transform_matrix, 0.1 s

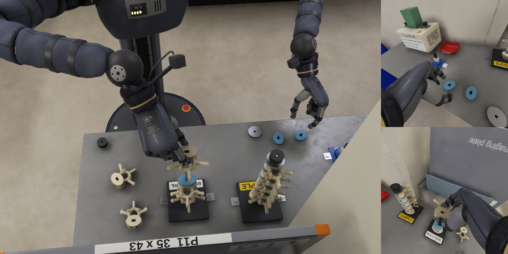R 646 -53 267, 8 44 -89, 99 -17 0, 15, tips 15 26 124, 16 67 125, 6 45 63, -10 43 56, -22 42 50. L 541 363 58, 24 -39 -89, -85 -52 0, 28, tips 15 -17 124, 15 -76 125, 6 -44 74, -10 -40 66, -21 -39 59. Base. Camera 1014 -174 926, -53 19 -82, 33 94 1
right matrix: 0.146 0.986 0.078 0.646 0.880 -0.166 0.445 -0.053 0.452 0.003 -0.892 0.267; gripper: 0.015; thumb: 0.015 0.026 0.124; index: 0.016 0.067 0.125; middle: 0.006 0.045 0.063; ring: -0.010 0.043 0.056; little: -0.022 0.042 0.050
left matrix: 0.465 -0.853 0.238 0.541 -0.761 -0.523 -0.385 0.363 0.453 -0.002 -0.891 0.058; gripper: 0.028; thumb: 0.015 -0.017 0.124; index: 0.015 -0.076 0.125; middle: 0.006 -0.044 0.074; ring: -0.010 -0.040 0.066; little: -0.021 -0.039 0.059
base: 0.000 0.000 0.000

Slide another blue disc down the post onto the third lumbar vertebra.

right matrix: 0.145 0.986 0.079 0.645 0.880 -0.165 0.445 -0.052 0.452 0.005 -0.892 0.262; gripper: 0.001; thumb: 0.016 0.040 0.121; index: 0.017 0.053 0.121; ring: -0.011 0.043 0.056; little: -0.021 0.041 0.051
left middle: 0.006 -0.044 0.073; ring: -0.010 -0.041 0.066
